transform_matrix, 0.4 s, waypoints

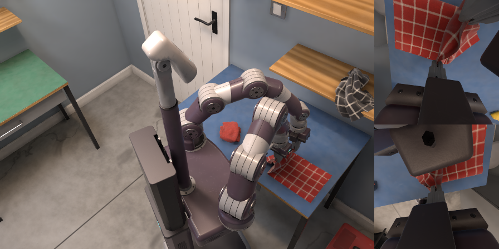R 383 -11 886, 11 -3 -99, 33 -94 7, 2. L 496 13 872, 4 -11 -99, -45 89 -12, 2. Base. Camera -210 -591 2066, 21 62 -76, 90 -42 -9
right matrix: 0.936 0.335 0.110 0.383 0.340 -0.940 -0.034 -0.011 0.092 0.069 -0.993 0.886; gripper: 0.002
left matrix: -0.892 -0.450 0.041 0.496 -0.451 0.886 -0.108 0.013 0.012 -0.115 -0.993 0.872; gripper: 0.002
base: 0.000 0.000 0.000

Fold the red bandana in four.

right matrix: 0.936 0.336 0.105 0.402 0.341 -0.940 -0.029 -0.063 0.089 0.063 -0.994 0.883; gripper: 0.000
left matrix: -0.891 -0.453 0.044 0.509 -0.454 0.882 -0.123 -0.028 0.017 -0.129 -0.991 0.871; gripper: 0.000
